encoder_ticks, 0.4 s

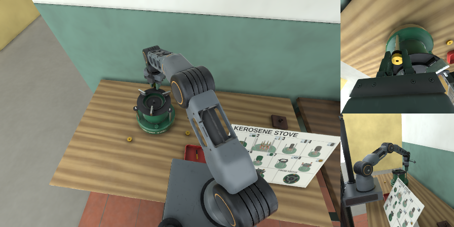R joints -35 60 56 0 63 53, 559 345 188, 0 0 -100, -31 -95 0, 23. Torso joints 587. Base. Head 9 58. Camera 8 177 820, 52 8 -85, 16 -99 0
1654,2734,2689,2050,2767,2646,23,587,0,0,2048,2152,2712

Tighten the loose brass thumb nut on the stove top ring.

1653,2740,2680,2047,2779,3269,0,587,0,0,2048,2153,2712
